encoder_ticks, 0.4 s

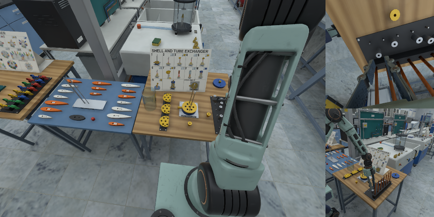R joints -4 31 -25 124 -9 23 -99, 402 -198 90, 0 -29 -96, 100 1 -1, 29. Torso joints 378. Base. Camera -7 144 705, 58 7 -81, 12 -99 0
2000,2397,1764,3464,1940,2307,922,29,378,0,0,2048

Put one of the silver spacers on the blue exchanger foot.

2001,2407,1766,3465,1941,2295,927,29,378,0,0,2048
